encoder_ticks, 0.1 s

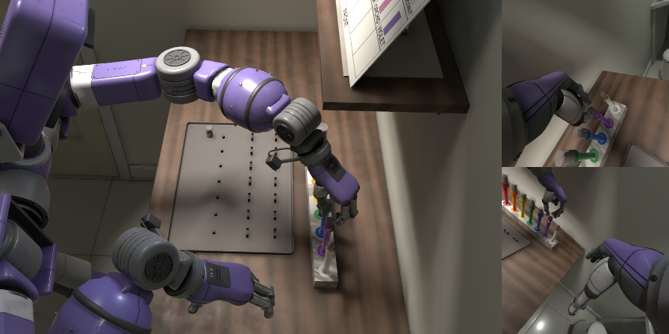R joints 129 83 -70 128 -97 87 -135, 430 -300 262, 0 0 -100, 100 0 0, 96, tips 15 -12 123, 21 106 124, 4 106 125, -13 107 122. L joints 123 4 -86 54 86 -59 8, 658 -96 177, 0 0 -100, -73 68 0, 12, tips 15 -35 124, 23 -63 125, 6 -60 125, -10 -43 56. Torso joints 396. Base. Camera 422 -679 1055, 8 64 -77, 99 -14 -1
3520,2991,1247,3510,948,3034,512,96,15,-12,123,21,106,124,4,106,125,-13,107,122,3449,2095,1070,2659,3029,1374,2136,12,15,-35,124,23,-63,125,6,-60,125,-10,-43,56,396,0,0,2048

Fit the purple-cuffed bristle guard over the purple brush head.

3520,2991,1247,3510,948,3034,512,96,15,-12,123,21,106,124,4,106,125,-13,107,122,3434,2098,1066,2667,3017,1387,2141,0,16,-45,120,22,-56,123,6,-57,124,-10,-43,56,396,0,0,2048
